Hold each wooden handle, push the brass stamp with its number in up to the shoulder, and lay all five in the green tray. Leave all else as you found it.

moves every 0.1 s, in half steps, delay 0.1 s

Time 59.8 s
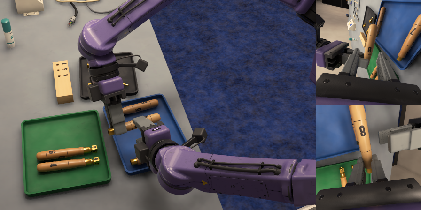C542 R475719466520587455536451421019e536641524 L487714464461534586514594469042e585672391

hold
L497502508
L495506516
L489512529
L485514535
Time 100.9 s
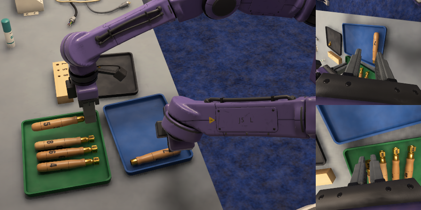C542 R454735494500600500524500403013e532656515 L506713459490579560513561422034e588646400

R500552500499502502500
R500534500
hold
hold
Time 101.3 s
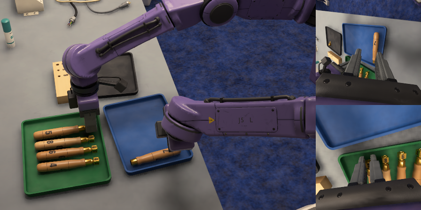C542 R454743494500600500522500402013e531661514 L506713459490579560513561422034e588646400

hold
hold
R500500500500500500510
R500500500500500500507
hold
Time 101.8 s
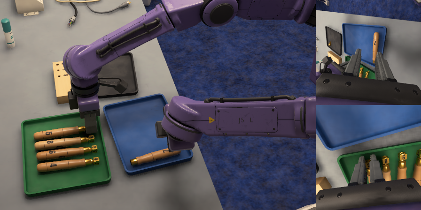C542 R454743494500600500522500402017e531661514 L506713459490579560513561422034e588646400

hold
R502490501 L499504502497498501495
R501476503 L497510505491494504500
R499458516500504500500 L494520513480488506500
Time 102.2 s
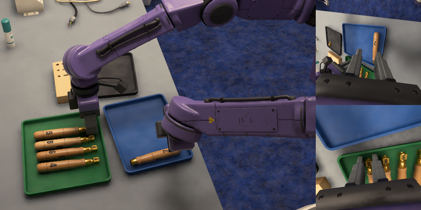C542 R454743494500600500522500402020e531661514 L506713459490579560513561422029e588646400

R495448537500508500500 L493528519469482511500
R494452546500508500500 L493528519469482511500e503466547
R495466537500506500500 L494520513477486509500e501490513
Le496520476
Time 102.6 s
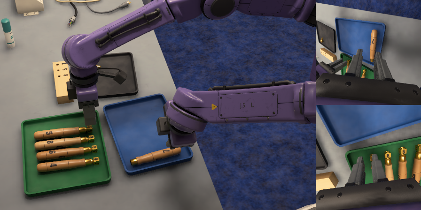C542 R453737498500600500519500402020e531656516 L505717461482585549517552416029e588641406

R500494504 Le494544451
L499500497e492558442
Le492566442
Le490576446
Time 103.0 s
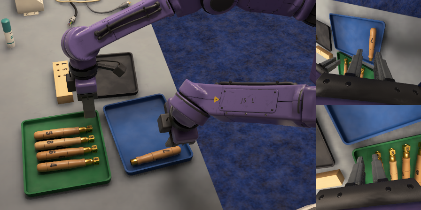C542 R453735500500600500518500402020e532655517 L505718462479587544518548414029e588645402

Le491582451
Le492588457
Le494590465
Le492596476
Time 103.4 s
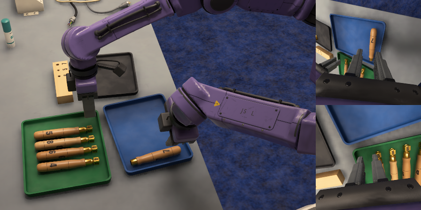C542 R453735500500600500518500402020e532654517 L505718462479587544518548414029e586657394

Le494600484
R499496516500504500500 L497504501494496501500e492582497
R493490555499510502500 L493516507481490507500
R486482596501518503500 L490528515469484511500
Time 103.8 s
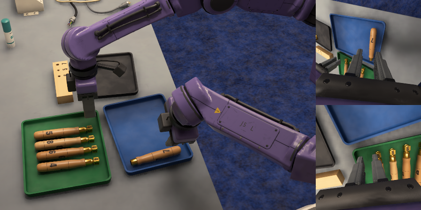C542 R453735500500600500518500402020e532655517 L505718462479587544518548414029e585671391

R484480630500524504500 L489536524460480515500
R482480643500526504500 L488538526454478516500
R482486650500528504500 L488540526451480516500
R482492647500528504500 L488540523451480516500e477468580
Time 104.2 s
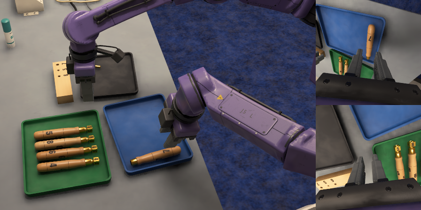C542 R451732516498600500508500400020e531651525 L503723465471592526524533409029e583670396

R481502649500528504500 L488540523453482515500e476482589
R481508649501528506500 L488536523455484514500e481492590
R482512647502526504500 L490530520459488512500e483506582
R483514638502526504500 L493522515467492510500e490506565
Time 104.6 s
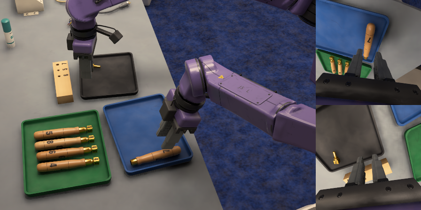C542 R448731539495600500493500400020e530651535 L501729468462593499531512406029e579666409

R486510619502522504500 L496514510
R490508591501518503500
R493504555
hold
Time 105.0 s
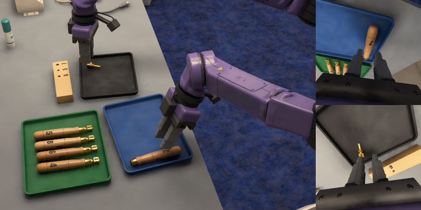C542 R445733558494600501481500402020e529657544 L500732470459590485534500406029e578667417

hold
hold
hold
R500510500 L501510498
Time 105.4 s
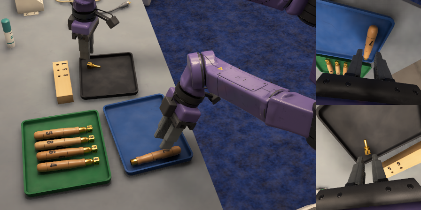C542 R445733562494600501478500402020e529659546 L500732470459590485534500406029e578667417

R500522500 L502522501
R500540500 L502540501
R500552500 L502550501
R500552500 L502552501
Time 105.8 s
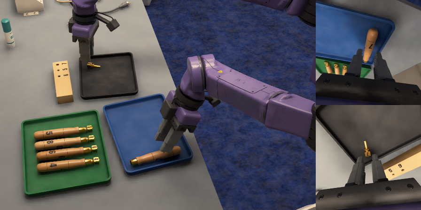C542 R445737562494600501478500402020e528660546 L500735470459590485534500406029e578668418

R500544500 L502546501
R500528500 L502530501e500518500
R500516500 Le499516497
hold
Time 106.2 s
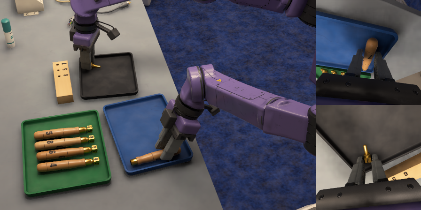C542 R445744562494600501478500402020e527664546 L500742471459590485534500406029e577671419

hold
hold
R500500500500500500480 L502500501500500500471
hold
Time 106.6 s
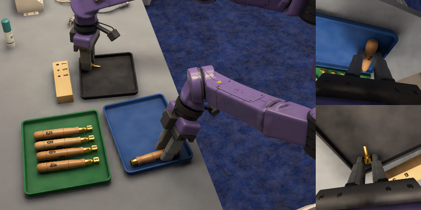C542 R445744562494600501478500402020e527665546 L500742471459590485534500406029e577672418

L502500501
hold
R500496500 L500498500
R499480497 L500484500
R500462493 L498468499502502501500
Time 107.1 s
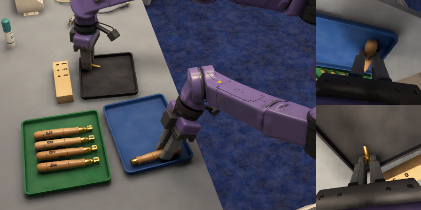C542 R445744562494600501478500402013e527665546 L500742471459590485534500406021e577672418

R501446472499498502500 L496448500506504502500
R505438448496496502500e510444473 L494440498514506504500
R504440412492496502500 L488444500523510508500
R504450382489496502500 L483454501531514511500
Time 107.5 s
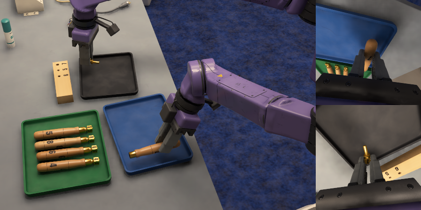C542 R445737558493600500480499402013e528659544 L500736471458590489532504405021e578669416

R505458358487494501500 L477462502538518510500
R505466347487494501500 L475468503543520511500
R506468342485494502500 L475472503546522510500
R507468341485494502500 L475472503547522511500e517546433
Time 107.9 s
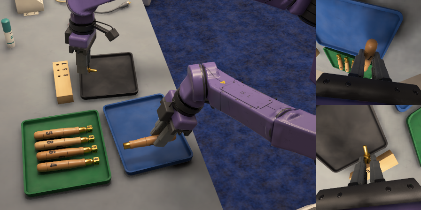C542 R445730537492599494482493402013e530652537 L497730471453588510523524406021e579669407

R507468341485494502500 L475472503548522510500
R508468339485492502500 L476472501547522509500
R506468338485494502500 L474472500548520507500
R507468341485494502500 L476472501546522506500
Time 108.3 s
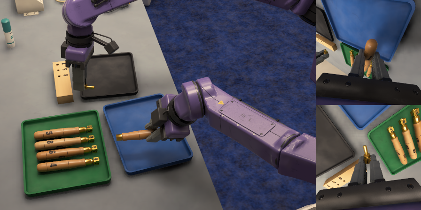C542 R446726513491599486486485402013e531648528 L493726472452580537511547412021e582676397

R507468341485494502500 L475472503547520504500
R508470343485494502500 L473472502548520502500e510568499
R517472359487494501500 L475472503547520501500e506570513
R525478379487494501500 L476474501547520501500e502564523
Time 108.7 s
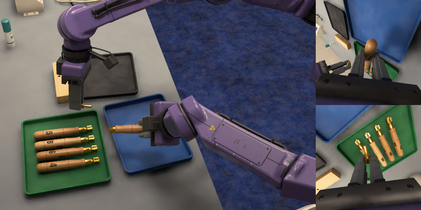C542 R447721489490597478489477403013e532650520 L489721472456567560501567426021e584684394

R534482413 L480476501540518500500
R539490447 L484482499533514500500
R531492474 L492488502522510500500
hold
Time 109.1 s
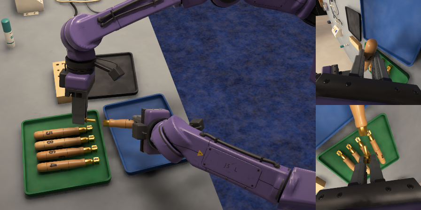C542 R452719475490596474491473404013e535648515 L486718472462553576495581442021e584693398

R508498498
hold
hold
L500498500
hold
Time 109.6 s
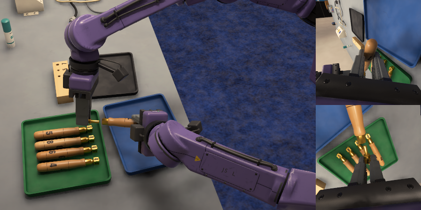C542 R453718474491596474491473404013e536645514 L485718472464550578494583444021e584694400

R502500501
R503500502
R505500503
R507500504
R510500504
R513500501
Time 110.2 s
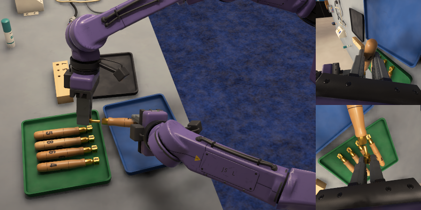C542 R454718475490596474491473404013e537644514 L485717472464550578494583444021e584694400

R516500501 L497500501
R517498499 L493500500
R517500499 L490500501
R517500499 L486498500
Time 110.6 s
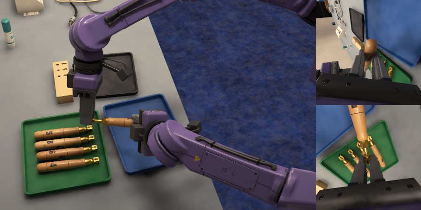C542 R456718475490596474491473404013e538642514 L485718472464550578495583444021e584694400

R517500496493500500500 L483498501507498500500
R520502494481498500500 L481498500520496499500
R519500496469498499500 L482500503530496498500
R517500496461498501500 L487500501540496497500
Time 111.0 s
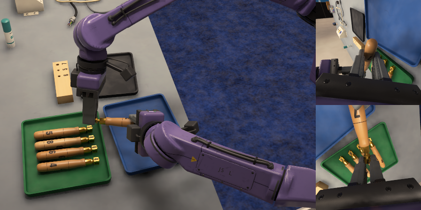C542 R457718475489595471491470405013e539639515 L484717473465549580495584446021e583694403

R517500496 L487500501529496499500
R514500497495498497500 L488500500506496502500
R512500496518498495500 L489498498482496503500
R515502495533498493500 L490498496466496505500
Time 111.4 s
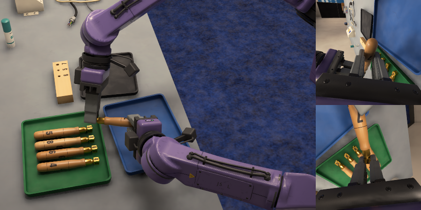C542 R458718475487589457491456411013e539636523 L483718473466536587496592460021e583698405

R515502495533498493500 L490498496466496505500
R514504497525498495500
R510504499513498494500
R504504500 L497500501e498504499
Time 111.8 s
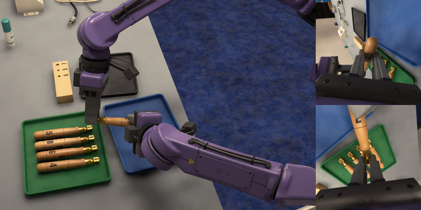C542 R459718474488595471491470405013e540638515 L483717473465549580494584446021e582692404

R501504498 L500498500
R497502501 L506498499
R496502500 L507498497
R494500501
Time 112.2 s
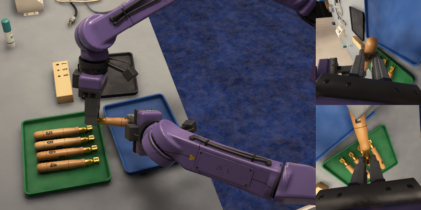C542 R459718474490596473491472404013e540639515 L483717473464550579495583445021e582693403

hold
hold
L507500500
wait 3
L500500500500500500500
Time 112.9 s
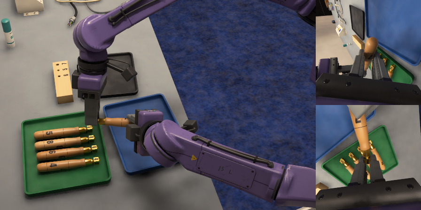C542 R459719474492596473491472404013e539640515 L483717472462550578495583445021e583693402

hold
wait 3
L500500500500500500500
hold
hold
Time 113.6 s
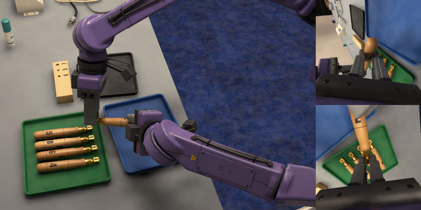C542 R458718474491596473491472404013e539640515 L482717473462550578495583445021e583693403

hold
hold
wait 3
R507500500 L500500500500500500513
R512500500 L503498499
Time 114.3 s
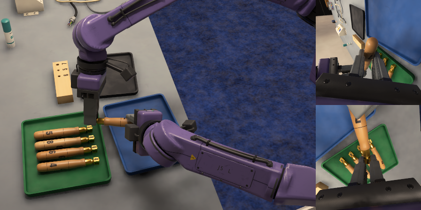C542 R458718475491596473491472404013e539640515 L482717473462550578495583445021e582693403

R513502501 L510496492500502500500
R507502507500496500500 L518490483498504499500
R501506510501490498500 L524484470493504500500
R496506514501480498500 L523480460487502501540
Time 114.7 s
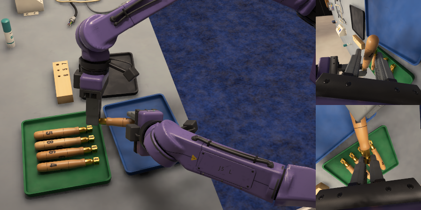C542 R459719475491596473491473404013e540639515 L483717472463550578495583445034e583693402

R495508516503468499500 L523478453477500502540
R496508517503458499500 L522480450467500503531
R496506517504450500500 L524482451460500503500e508454462
R498506515504448500500 L523486453455500504500
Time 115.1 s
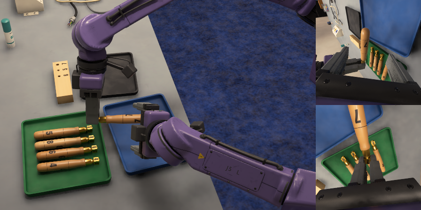C542 R459720477495596473504474404013e538641517 L486714465463556574494578437094e585689394

R495506516504446500500 L520488454453500503500
R496506514504446500500 L519490455452500505500
R498506515504446500500 L516490460457500504500
R498506515504446500500 L513492468465500503500
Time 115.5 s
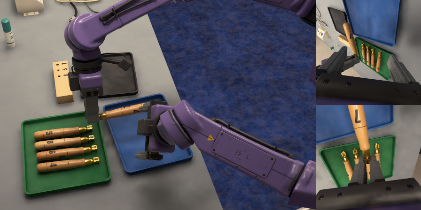C542 R458721479502597475531476408013e534647519 L490712458461571558492560421094e586681390

R498506515504446500500 L508494479
R498506515504444500500
R499506516504446500500 L502498497496500500500
R503506518503446502500
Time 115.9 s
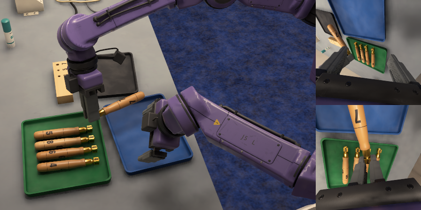C542 R458722481508597479556478420013e532653519 L491711454460579547491548412094e586676388

R507506519503446502500
R510506518503446502500
R511506519503444502500
R510506518505446503500
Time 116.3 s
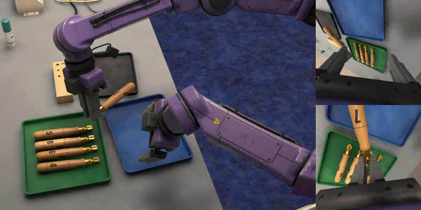C542 R458723484513598484577480439013e530657519 L491711454460579546492547412094e586676388

R509506520505446503500
R507506519502446504500
R505504518502446504500
R504504517502444504500
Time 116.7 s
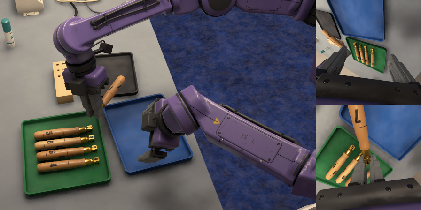C542 R459724487515598490591482463013e530658519 L491711454460579546492547412094e586676388

R502506515502444504500
R499506516502444504500
R498506515502446504500
R495506516501446506500
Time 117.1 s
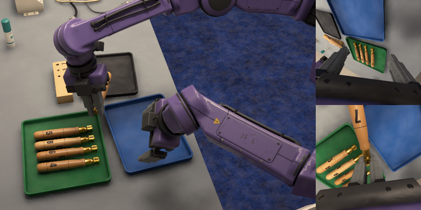C542 R460725489515599495598485491013e530658519 L491711454460579546492547412094e586676389

R493506515501446506500
R493506515501446506500
R491506513500446504500
R491506513500446504500
